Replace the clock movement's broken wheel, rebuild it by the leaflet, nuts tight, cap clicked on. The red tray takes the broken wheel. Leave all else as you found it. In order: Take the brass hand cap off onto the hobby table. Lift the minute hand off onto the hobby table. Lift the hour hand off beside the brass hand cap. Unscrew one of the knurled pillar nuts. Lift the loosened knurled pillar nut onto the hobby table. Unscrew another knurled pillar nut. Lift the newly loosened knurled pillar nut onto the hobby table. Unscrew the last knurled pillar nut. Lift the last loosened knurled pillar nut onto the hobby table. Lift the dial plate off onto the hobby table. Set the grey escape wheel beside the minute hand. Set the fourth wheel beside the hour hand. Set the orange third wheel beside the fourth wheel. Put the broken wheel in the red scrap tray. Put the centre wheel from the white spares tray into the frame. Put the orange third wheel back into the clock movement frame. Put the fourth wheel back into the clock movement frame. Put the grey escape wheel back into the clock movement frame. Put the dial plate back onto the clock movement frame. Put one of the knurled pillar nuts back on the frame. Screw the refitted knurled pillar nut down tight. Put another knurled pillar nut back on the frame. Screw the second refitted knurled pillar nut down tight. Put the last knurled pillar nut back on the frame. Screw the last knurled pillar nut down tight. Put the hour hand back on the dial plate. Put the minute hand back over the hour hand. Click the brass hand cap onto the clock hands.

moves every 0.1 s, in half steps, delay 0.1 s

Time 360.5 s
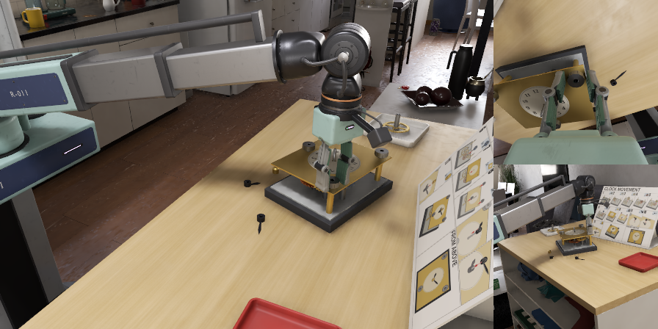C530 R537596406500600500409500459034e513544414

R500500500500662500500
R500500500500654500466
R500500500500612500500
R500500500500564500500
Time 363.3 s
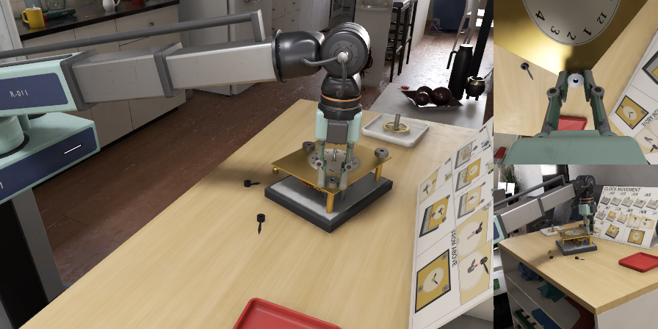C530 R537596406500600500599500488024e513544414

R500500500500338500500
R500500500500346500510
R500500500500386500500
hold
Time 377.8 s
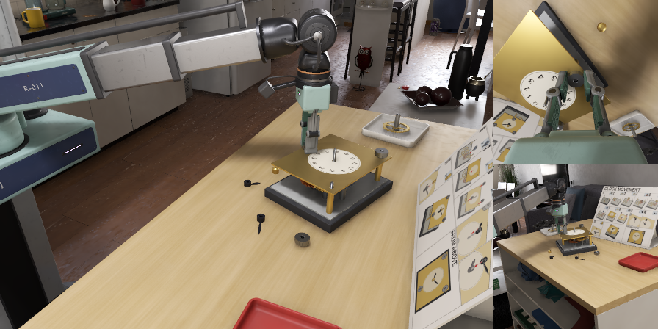C530 R531597443500600500490500599025e507544446

hold
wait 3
R500500500500450500500
R500500500500400500500
R500500500500362500500
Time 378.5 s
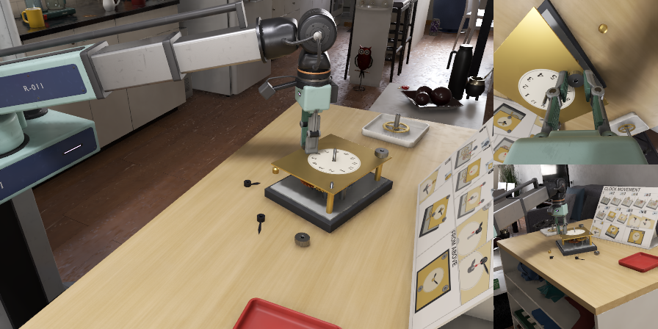C530 R531597443500600500485500599024e507544446

R500500500500346500500
R500500500500340500500
R500500500500338500500
R500500500500338500500
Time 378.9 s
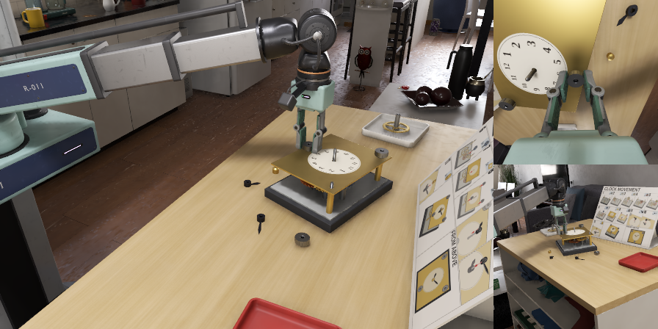C530 R531597443500600500413500549024e507544446

R500500500500338500500
R500500500500336500500
R500500500500336500500
R500500500500336500500
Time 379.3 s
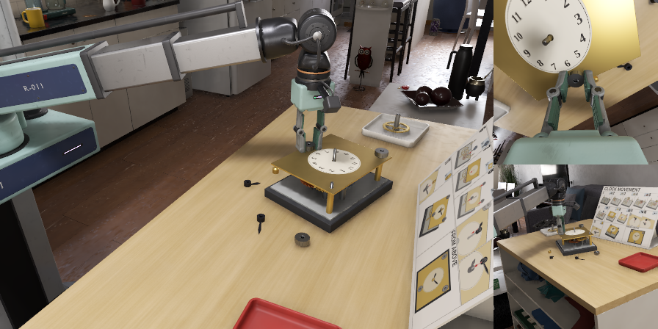C530 R531597443500600500407500462024e507544446

R500500500500338500500
R500500500500338500500
R500500500500338500500
R500500500500336500500
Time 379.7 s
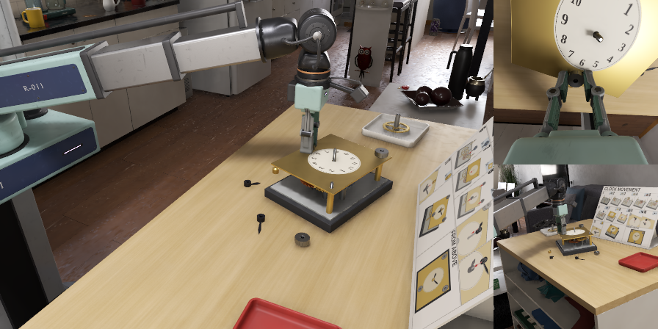C530 R531597443500600500472500404024e507544446

R500500500500336500500
R500500500500336500500
R500500500500338500500
R500500500500338500500
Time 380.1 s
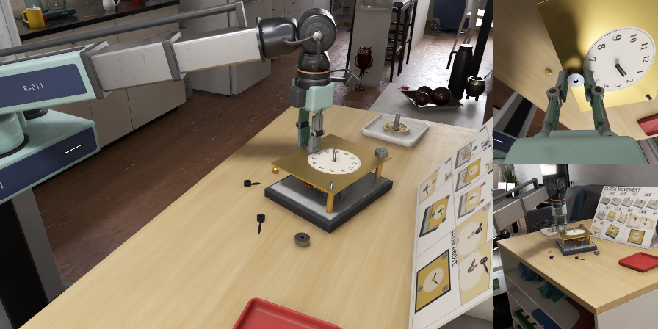C530 R531597443500600500548500412024e507544446

R500500500500338500500
R500500500500336500500
R500500500500336500500
R500500500500336500500
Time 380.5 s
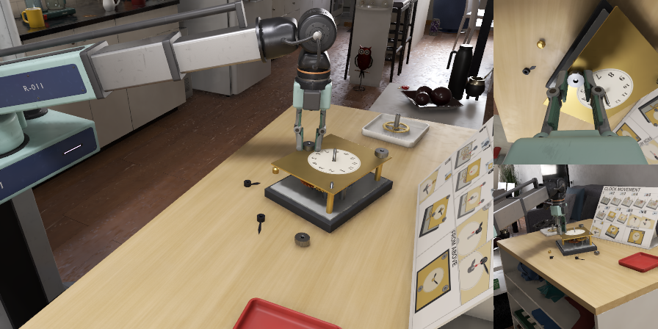C530 R531597443500600500600500494024e507544446

R500500500500338500500
R500500500500338500500
R500500500500346500510
R500500500500386500500
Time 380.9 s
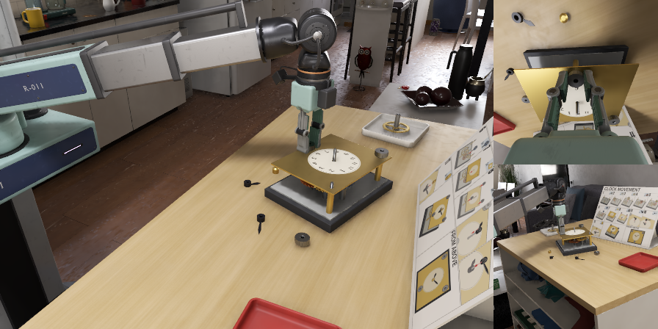C530 R531597443500600500567500574024e507544445

R500500500500434500500
hold
hold
hold
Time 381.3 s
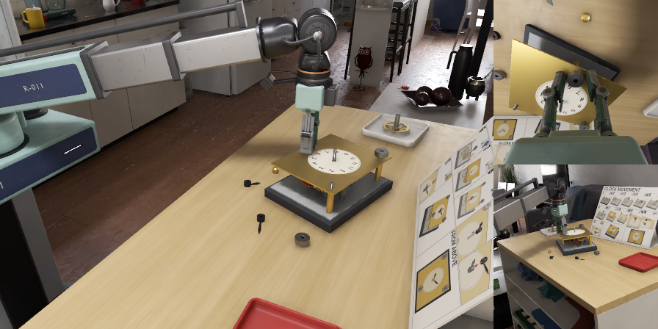C530 R531596443500600500534500594035e507544445

hold
hold
R500500500500550500500
R500500500500600500500
R500500500500640500500
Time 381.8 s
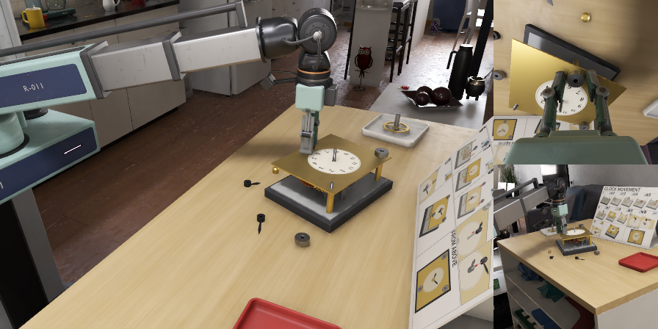C530 R531596443500600500534500594035e507544445

R500500500500654500500
R500500500500660500500
R500500500500662500500
R500500500500662500500
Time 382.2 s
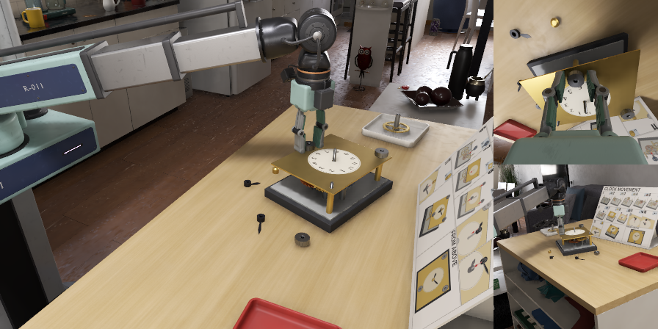C530 R531596443500600500593500538035e507544445

R500500500500662500500
R500500500500662500500
R500500500500664500500
R500500500500664500500
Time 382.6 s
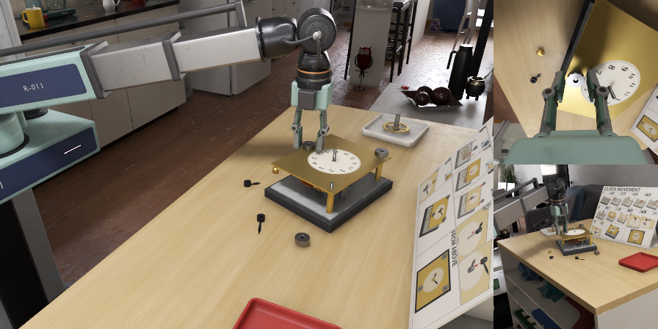C530 R531596443500600500592500461035e506544446

R500500500500664500500
R500500500500662500500
R500500500500662500500
R500500500500662500500
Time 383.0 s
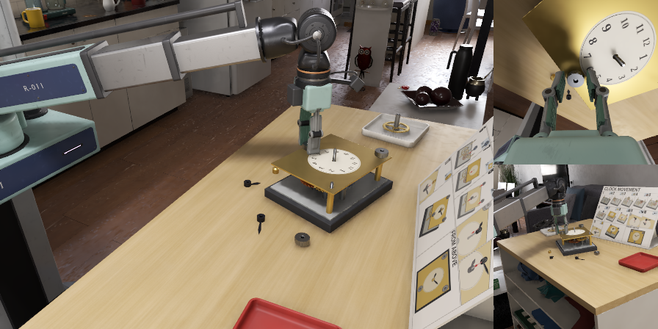C530 R531596443500600500516500401035e507544446

R500500500500662500500
R500500500502662499500
R500500500502662499500
R500500500500664500500
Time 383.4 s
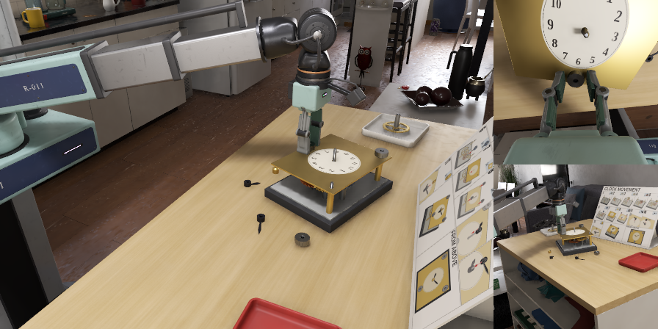C530 R531596443500600500433500426035e507544446

R500500500500664500500
R500500500500664500500
R500500500500662500500
R500500500500662500500
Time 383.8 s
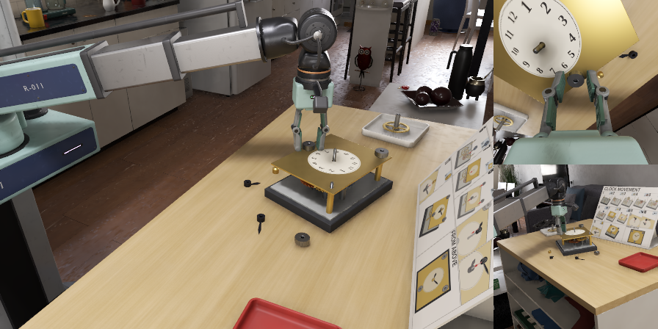C530 R531596443500600500400500496035e507544446

R500500500500654500465
R500500500500612500500
R500500500500564500500
hold
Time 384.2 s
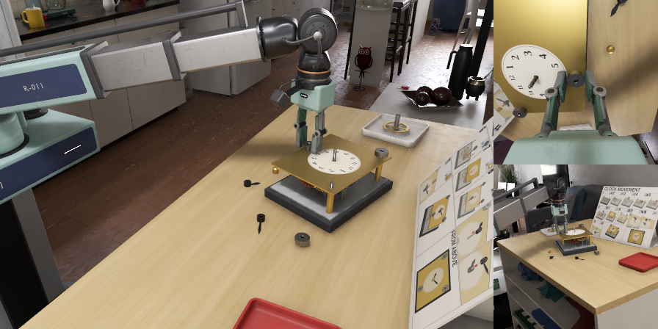C530 R531596443500600500438500578025e507544446

R500500500500502500500
R500500500500454500500
R500500500500402500500
R500500500500364500500
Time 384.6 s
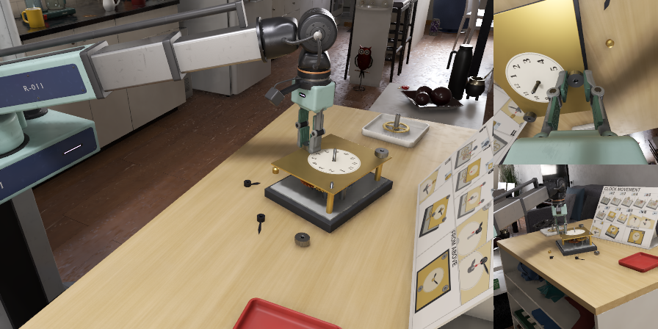C530 R531596443500600500442500581024e507544446

R500500500500346500500
R500500500500342500500
R500500500500338500500
R500500500500338500500
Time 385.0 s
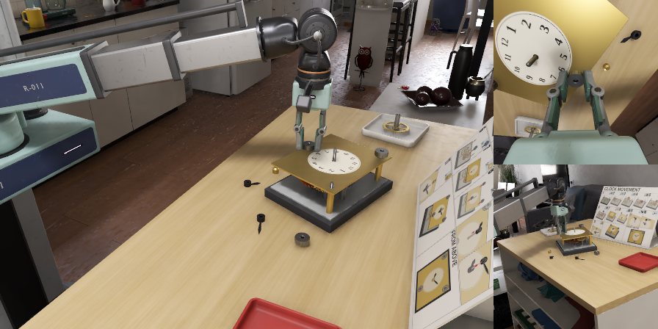C530 R531596443500600500401500517024e507544446

R500500500500338500500
R500500500500338500500
R500500500500336500500
R500500500500336500500
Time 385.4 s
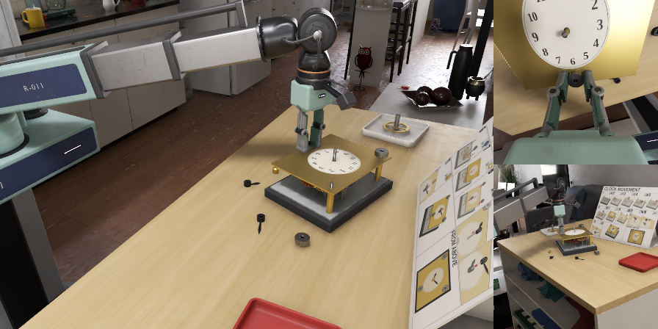C530 R531596443500600500425500434024e507544446

R500500500500336500500
R500500500500338500500
R500500500500338500500
R500500500500338500500
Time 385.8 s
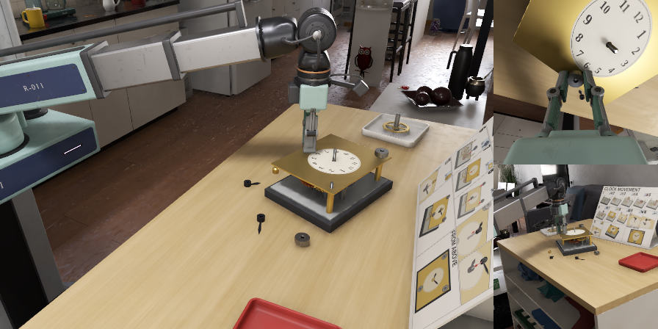C530 R531596443500600500506500400024e507544446

R500500500500338500500
R500500500500336500500
R500500500500336500500
R500500500500336500500
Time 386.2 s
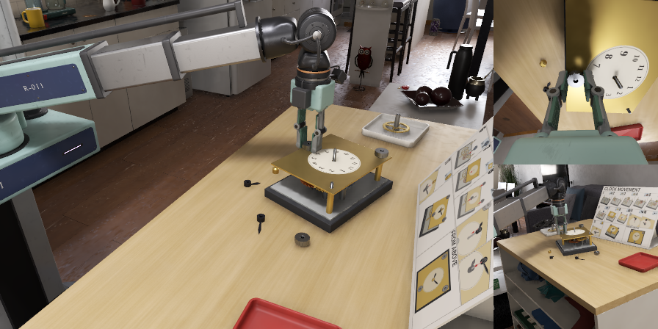C530 R531596443500600500582500442024e506544446

R500500500498338501500
R500500500498338501500
R500500500498338501500
R500500500500336500500
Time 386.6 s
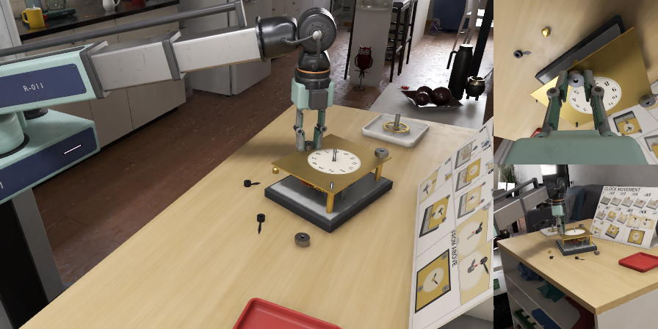C530 R531596443500600500599500517024e507544446

R500500500500344500510
R500500500500386500500
hold
hold
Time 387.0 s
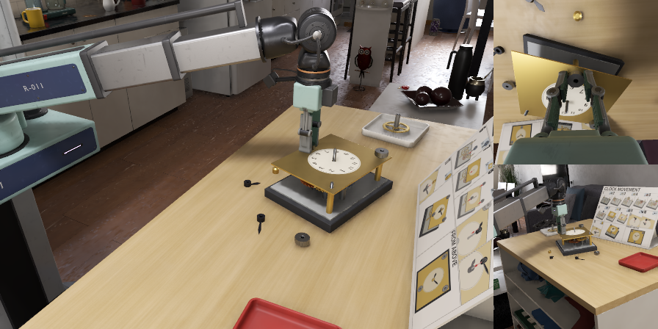C530 R531596443500600500544500590030e507544445

hold
hold
hold
hold
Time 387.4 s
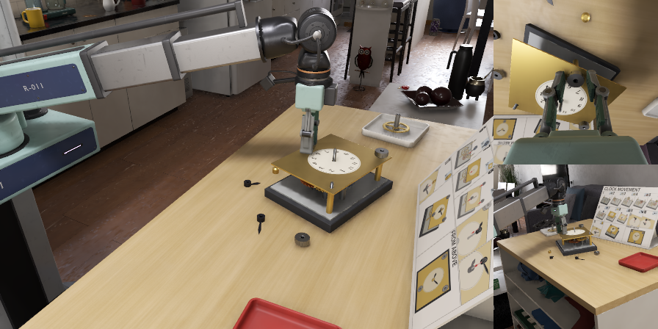C530 R531596443500600500533500594034e507544445

R500500500500550500500
R500500500500600500500
R500500500500638500500
R500500500500654500500
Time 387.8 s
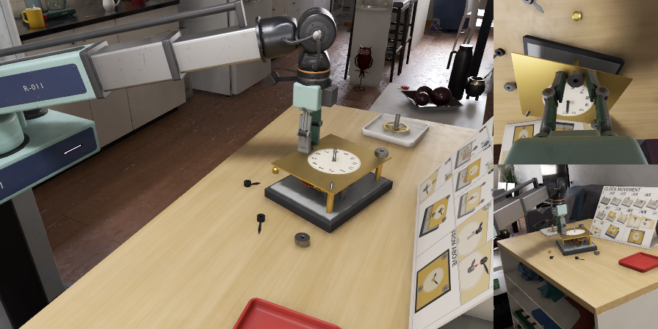C530 R531596443500600500560500580034e507544445

R500500500500660500500
R500500500500662500500
R500500500500662500500
R500500500500662500500
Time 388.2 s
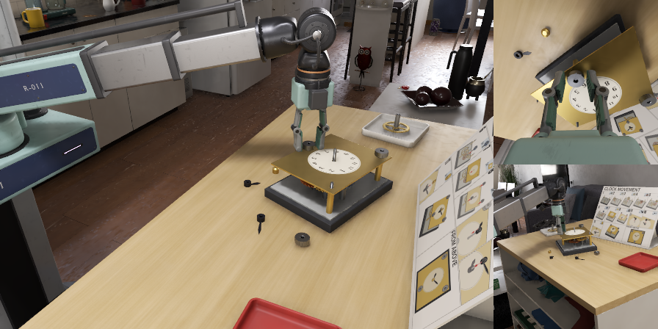C530 R531596443500600500600500505034e506544446

R500500500500662500500
R500500500500662500500
R500500500500662500500
R500500500500664500500
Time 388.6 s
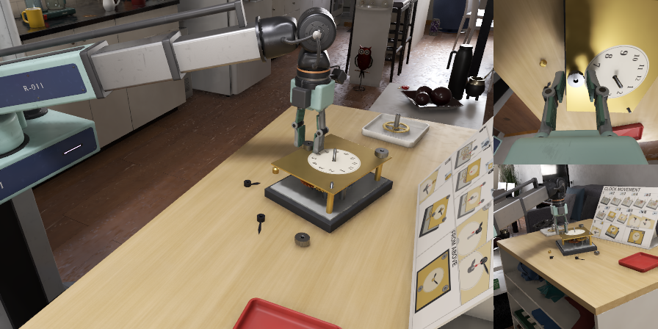C530 R531596443500600500566499425034e506544446

R500500500500664500500
R500500500502664499500
R500500500502662499500
R500500500502662499500
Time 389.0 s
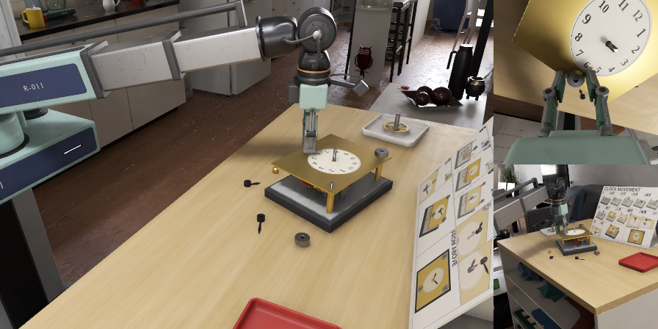C530 R531596443500600500482500402034e507544446

R500500500500662500500
R500500500500662500500
R500500500500662500500
R500500500500662500500
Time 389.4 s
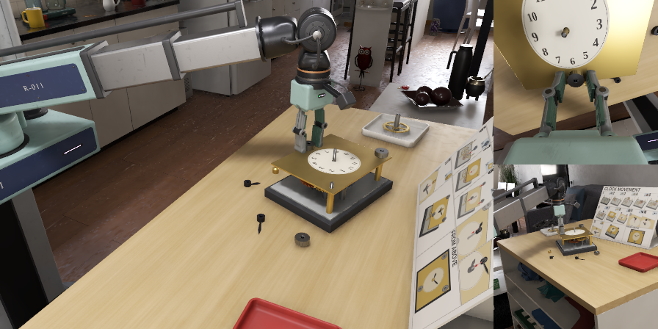C530 R531596443500600500418500443034e507544446

R500500500500664500500
R500500500500656500466
R500500500500614500500
hold
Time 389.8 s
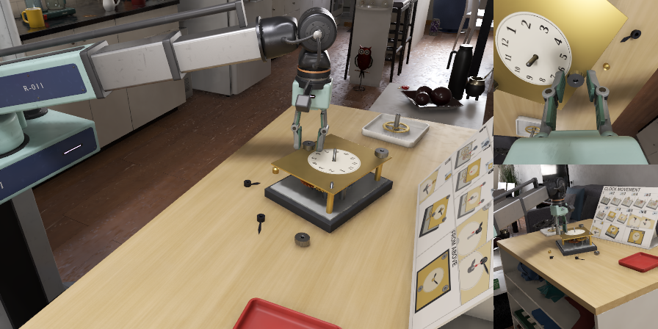C530 R531596443500600500407500537030e507544446

hold
R500500500500500500500
R500500500500454500500
R500500500500404500500
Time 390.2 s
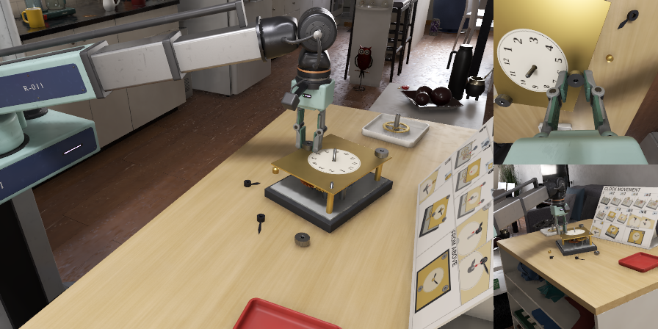C530 R531596443500600500415500553025e507544446

R500500500500364500500
R500500500500346500500
R500500500500340500500
R500500500500338500500
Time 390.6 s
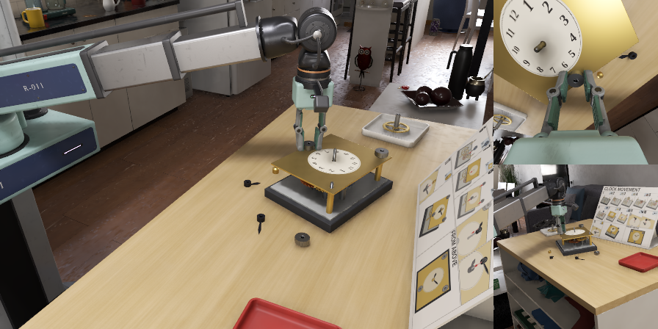C530 R531596443500600500400500494025e507544446

R500500500500338500500
R500500500500338500500
R500500500500338500500
R500500500500338500500
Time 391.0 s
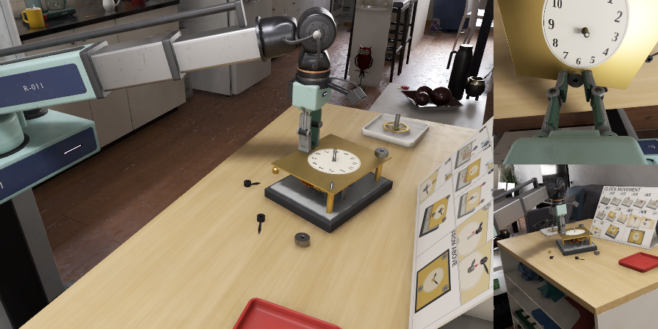C530 R531596443500600500451500413025e507544446

R500500500500336500500
R500500500500336500500
R500500500500336500500
R500500500500338500500
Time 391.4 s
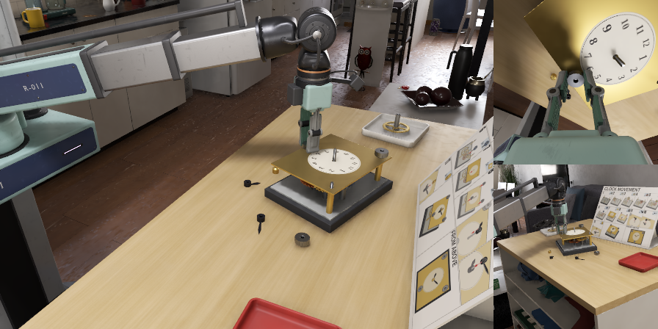C530 R531596443500600500538500408025e507544446

R500500500500338500500
R500500500500338500500
R500500500500336500500
R500500500500336500500
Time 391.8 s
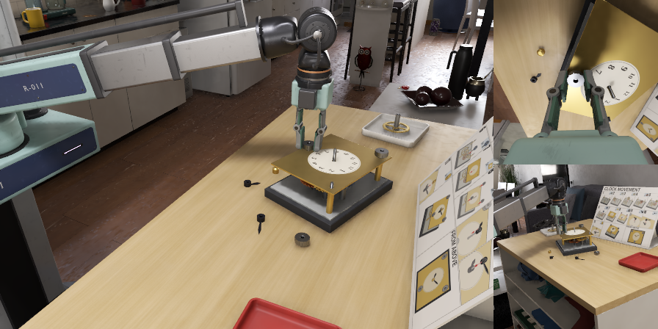C530 R531596443500600500592500462025e507544445

R500500500500336500500
R500500500500338500500
R500500500500338500500
R500500500500346500510
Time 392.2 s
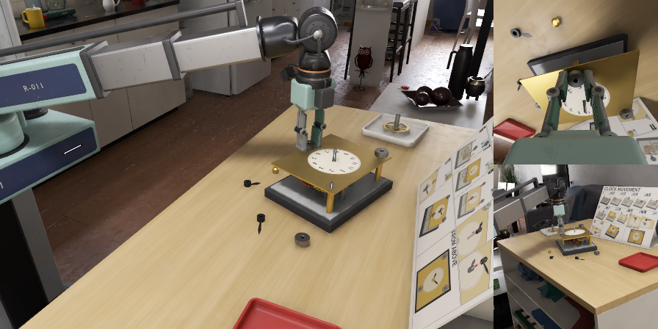C530 R531596443500600500587500549025e507544445

R500500500500386500509
hold
hold
hold
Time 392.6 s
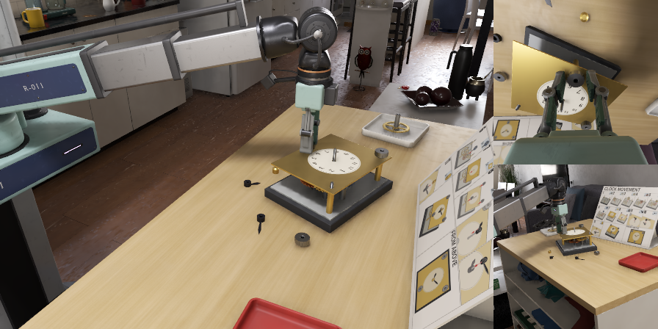C530 R531596443500600500535500594034e507544446

hold
hold
hold
R500500500500550500500
R500500500500600500500
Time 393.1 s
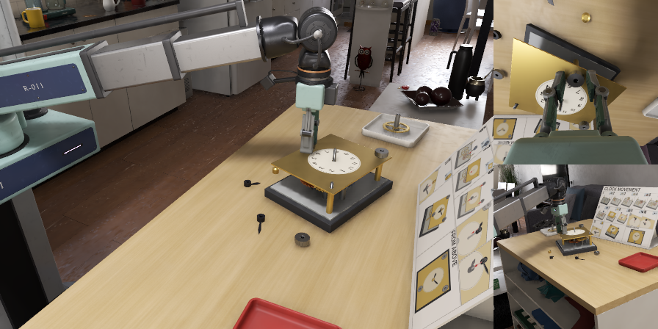C530 R531596443500600500533500594034e507544446

R500500500500638500500
R500500500500654500500
R500500500500660500500
R500500500500662500500
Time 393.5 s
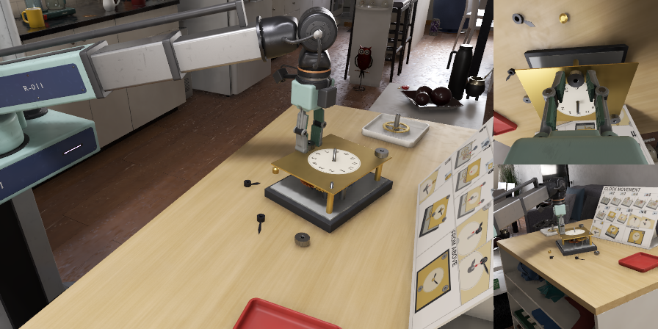C530 R531596443500600500576500566034e507544445

R500500500500662500500
R500500500500662500500
R500500500500662500500
R500500500500662500500
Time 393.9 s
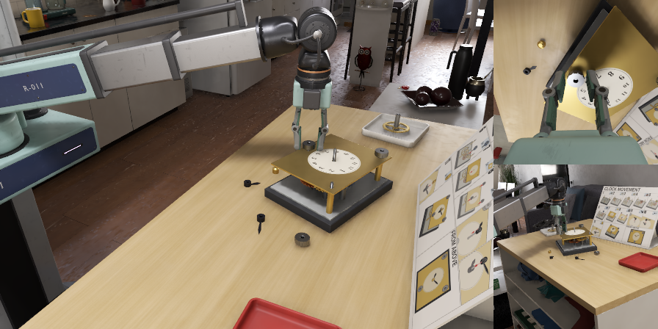C530 R531596443500600500598500482034e507544445

R500500500500664500500
R500500500500664500500
R500500500500664500500
R500500500500662500500
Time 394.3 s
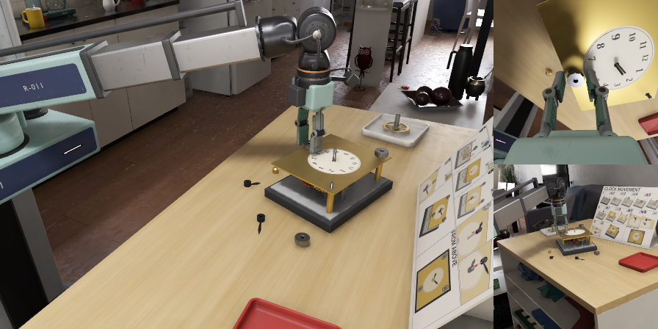C530 R531596443500600500547500412034e506544446

R500500500500662500500
R500500500501662502500
R500500500501662502500
R500502500500662500500
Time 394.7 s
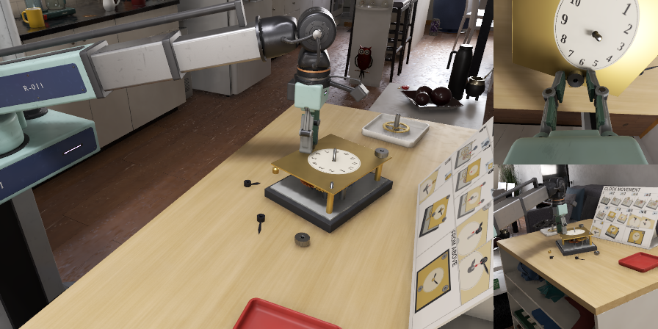C530 R531596443500600500451500413034e507544446

R500502500500662500500
R500500500500664500500
R500500500500664500500
R500500500500654500466
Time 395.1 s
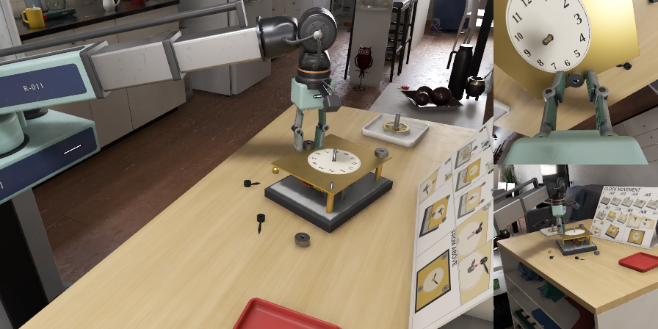C530 R531596443500600500401500484034e507544446

R500500500500612500500
R500500500500564500500
hold
R500500500500502500500
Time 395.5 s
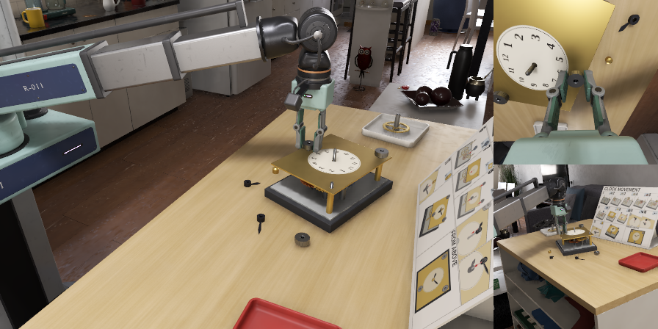C530 R531596443500600500414500550025e507544445

R500500500500454500500
R500500500500402500500
R500500500500364500500
R500498500500346500500
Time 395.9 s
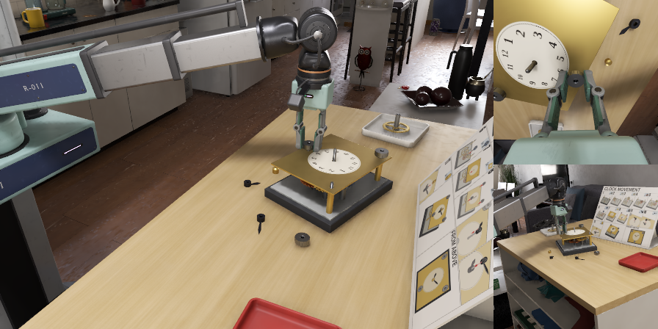C530 R531596443500600500406500535025e507544445

R500498500500340500500
R500498500500338500500
R500498500500338500500
R500498500500338500500
